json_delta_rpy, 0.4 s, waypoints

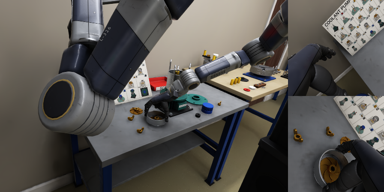R 412 27 32, 0 0 -100, 77 64 0, 87, tips 14 -2 125, 24 99 125, 6 100 126, -10 43 56, -22 42 51. L 383 330 336, 0 0 -100, -100 0 0, 96, tips 15 12 123, 21 -106 124, 4 -106 125, -13 -107 122, -28 -104 102. Base. Camera -222 424 491, 80 -40 -43, -41 -91 8

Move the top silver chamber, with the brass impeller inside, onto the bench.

{"right": {"position": {"x": 1.0, "y": -0.7, "z": -1.5}, "rotation": {"roll": 0.1, "pitch": -0.2, "yaw": -0.1}, "grip": 0.76, "thumb": {"thumb_x": 0.5, "thumb_y": 15.5, "thumb_z": 0.5}, "index": {"index_x": -0.4, "index_y": -10.2, "index_z": 1.1}, "middle": {"middle_x": 0.0, "middle_y": -8.5, "middle_z": 0.5}, "ring": {"ring_x": -0.2, "ring_y": 0.4, "ring_z": -0.3}, "little": {"little_x": 0.4, "little_y": -0.1, "little_z": 0.0}}, "left": {"position": {"x": -0.2, "y": -0.1, "z": 0.0}, "rotation": {"roll": 0.0, "pitch": -0.1, "yaw": 0.0}}, "base": {"forward": 0.1, "left": -0.1, "turn_left": 0.0}}
